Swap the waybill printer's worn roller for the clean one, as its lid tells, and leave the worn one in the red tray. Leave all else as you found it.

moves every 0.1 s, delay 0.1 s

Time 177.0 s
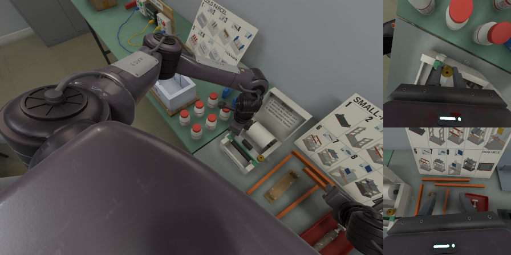C561 R619642273546576545570500428059e616559173 L551669342500600500563500577027e483571345

L499499500500557501500
L499499500500557500500
L499499500500558500500
L499499500500558500500e512486500
L499499500500558501500
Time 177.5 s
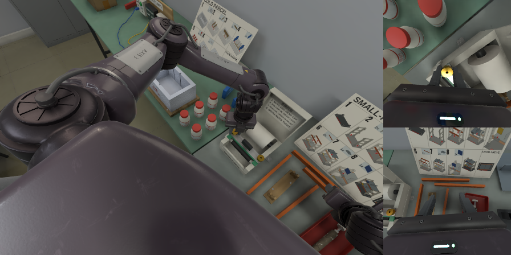C561 R619642273546576545570500428059e616559173 L551669342500600500597500477027e486563346

L499499500500558501500
L499499500500558500500
L499499500500558500500e512485498
L499499500500558500500
L499499500500558500500
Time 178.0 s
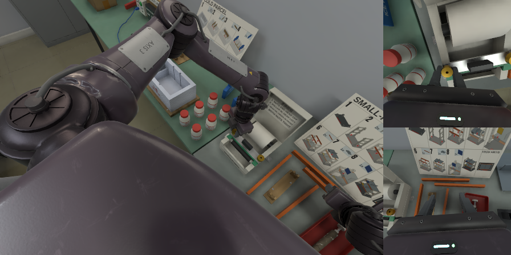C561 R619642273546577545570500428059e616558173 L551669342500600500522500402027e492554346

L499499500500557500500e509492497
L499499500500557500500e505497498
L498499500500554500511e502499499
L498499500500533500500
L498499500500511500500
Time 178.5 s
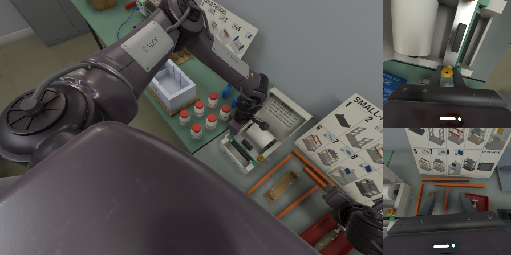C561 R619642273546577545570500428059e616558173 L551669342500600500427500431027e494550345

hold
hold
hold
hold
hold
L499500499500475500500
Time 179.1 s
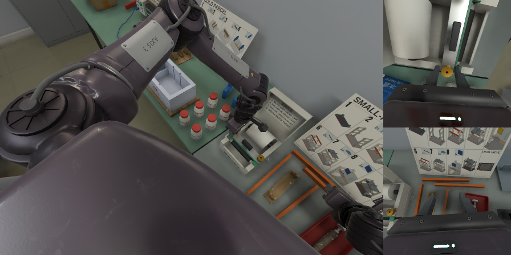C561 R619642273546577545570500428059e616558173 L551669342500600500425500434038e495550345

L499500499500451500500
L498500500500443500500
L499499500500442500500
L499499500500442500500
L499499500500442500500
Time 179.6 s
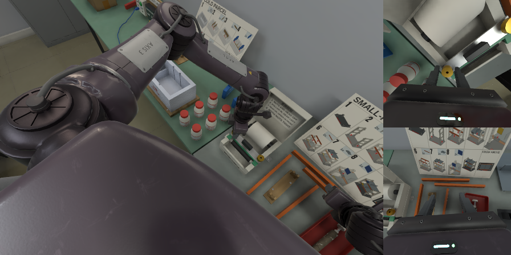C561 R619642273546577545570500428059e616558173 L551669342500600500497500400038e490557346

L498500500501442500500
L499500499501443500500
L499499499500443499500
L499499499500442499500
L498500499500442500500e498511497
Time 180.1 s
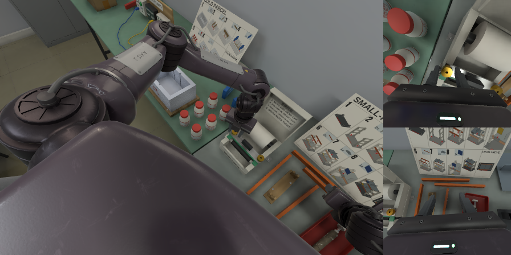C561 R619642273546577545570500428059e616558173 L551669342500600500588500453038e485566346

L498500500500442500500
L499499500500442500500
L499499499500443500500
L499499500500443500500
L499499500500442500500
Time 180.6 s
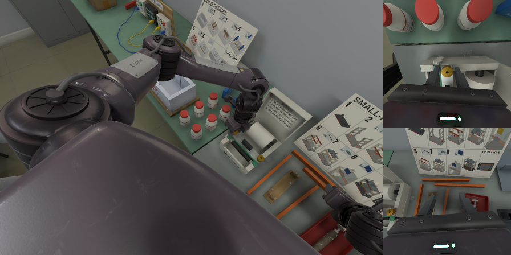C561 R619642273546577545570500428059e616559173 L551669342500600500587500550038e482573344

L499499499500442500500
L499500499500443500500e501509496
L499500500500442500500e503501499
L499499499501442500500
L499499499501442500500e503500499
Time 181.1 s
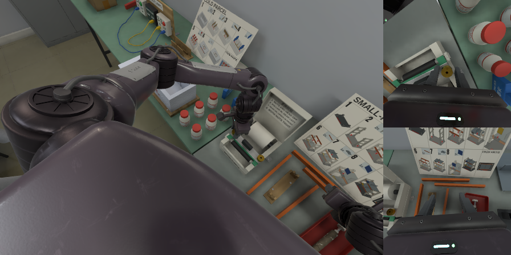C561 R619642273546577545570500428059e616559173 L551669342500600500483500598038e481578343

L499500499500443500500
L499498500500443499500
L498499499500446500462e499508496
L498499500500466500500
hold
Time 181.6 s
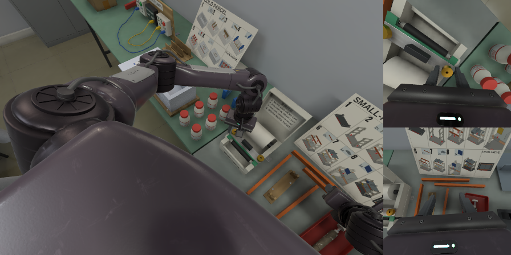C561 R619642273546577545570500428059e616559173 L551669342500600500408500539038e480581341

L499500500500499500500
hold
hold
hold
hold
L499500500500504500500
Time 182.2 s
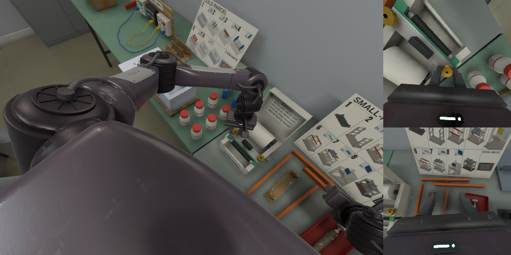C561 R619642273546577545570500428059e616559173 L551669342499600500402499521027e480581341

L499500500500525500500
L499500500500547500500
L499500500500556500500
L499500500500557500500
L499500500500558500500e506487505
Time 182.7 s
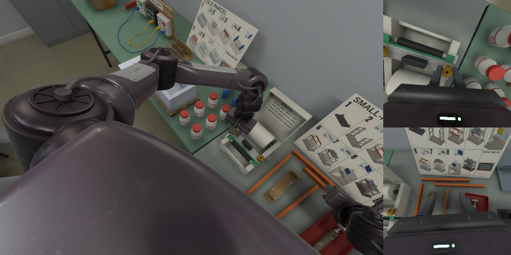C561 R619642273546576545570500428059e616559173 L551669342500600500423499564027e481578343

L499499500499558500500
L499499499499558500500
L499499499500558500500
L499499499500558500500e508485503
L499499499500558500500
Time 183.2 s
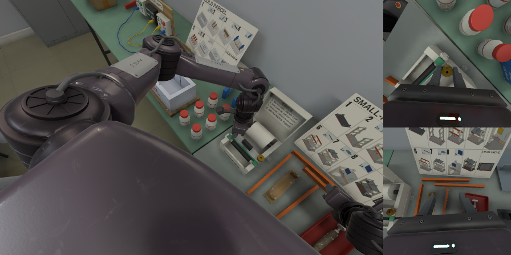C561 R619642273546577545570500428059e616558173 L551669342500600500534500594027e483571345

L499499499500557500500
L499499499500558500500
L499499499500558500500
L499499499500557500500e512486500
L499499499500558500500
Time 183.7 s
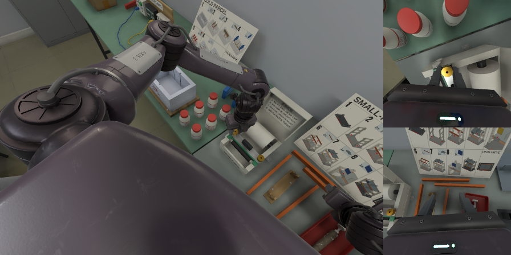C561 R619642273546577545570500428059e616558173 L551669342500600500599500510027e486564346

L499499499500558501500
L499499499500558501500
L499499499500558500500
L499499499500558500500e514483497
L499499500500558500500
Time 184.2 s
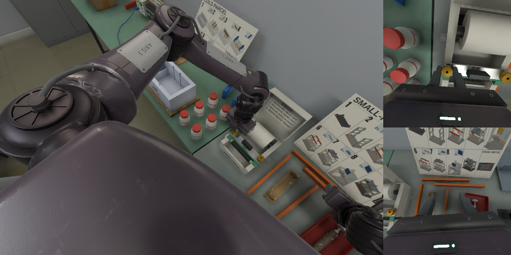C561 R619642273546577545570500428059e616559173 L551669342500600500562500422027e491556346

L499499500500558500500e511489497
L499499500500558500500e506496498
L499499499500559500500e502501499
L499499500500555500500e502503499
L498499500500534500500
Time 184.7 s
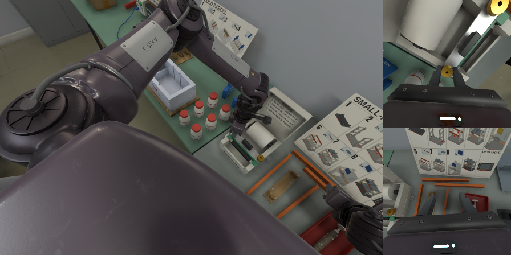C561 R619642273546577545570500428059e616558173 L551669342500600500448500415028e494550345

L498499500500512500500
hold
hold
L498499500500508500500e500504500
L498499500500515500500e500505500
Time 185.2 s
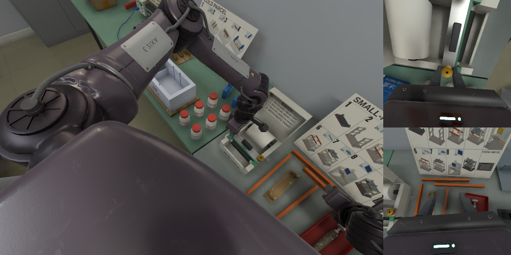C561 R619642273546577545570500428059e616559173 L551669342500600500425500434025e494551345

L499499500500518500500
L499499499500518500500
L499499499500512500500
hold
hold
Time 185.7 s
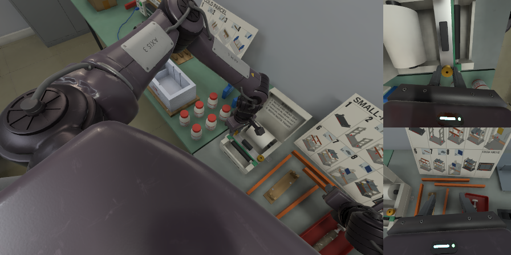C561 R619642273546577545570500428059e616559173 L551669342499600501411500455027e494551345

L499499500500501500511
hold
hold
hold
hold
hold
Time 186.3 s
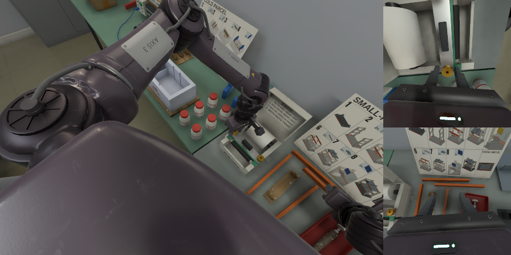C561 R619642273546577545570500428059e616559173 L551669342499600501410500456038e495550345

L498498500
L498492499
L499484499500497499500
L499473501500487499500
L498466504500476498504
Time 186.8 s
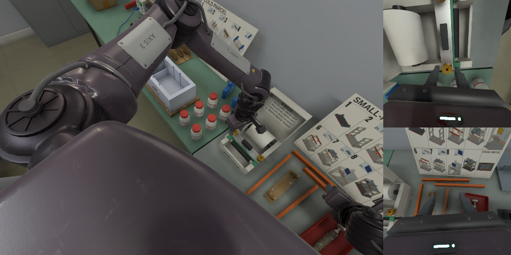C561 R619642273546577545570500428059e616559173 L551664342500600501412500452038e493548346

L495470512502471494500
L493478522504471489508
L492484529504471485500
L491488532503471482512
L491490532501472481500
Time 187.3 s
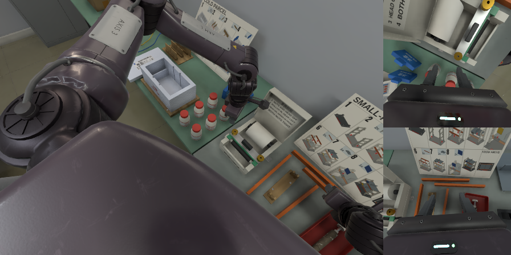C561 R619642273546577545570500428059e616559173 L549651353517598509452517414050e476544351

L491490532500473481505
L492489531499473480500
L491489531497474479504
L491489531496475478500
L492489528494475478500
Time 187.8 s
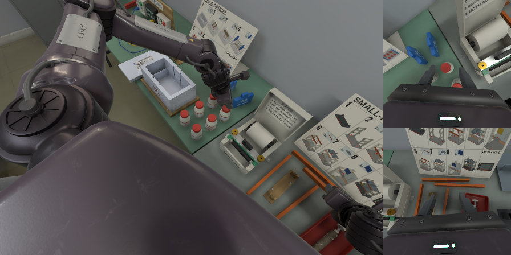C561 R619642273546577545570500428059e616559173 L544645371545586523510521403059e449548350

L494491521491476481500
L496494513489479486500
L498497506493488492500
L499499501498496497500
hold
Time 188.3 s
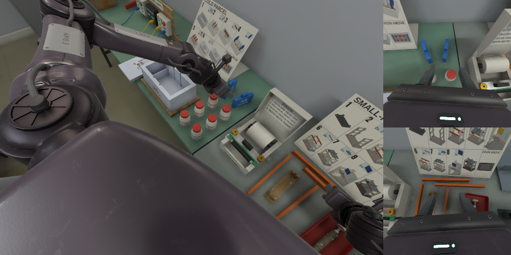C561 R619642273546577545570500428059e616559173 L542642380557577530546500411059e437552346

hold
hold
L500499499
hold
hold
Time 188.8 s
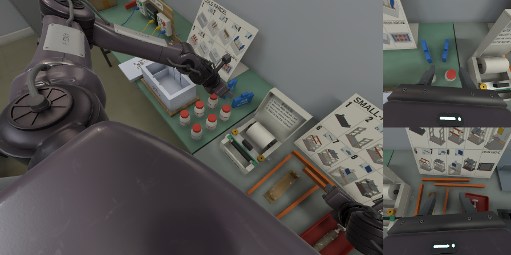C561 R619642273546577545570500428059e616559173 L542642380557577530546500411059e437552346

hold
hold
hold
hold
hold
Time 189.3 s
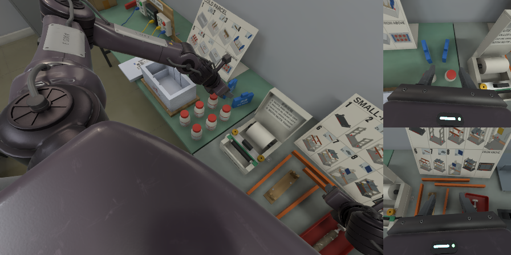C561 R619642273546577545570500428059e616559173 L542642380557577530546500411059e437552346

done
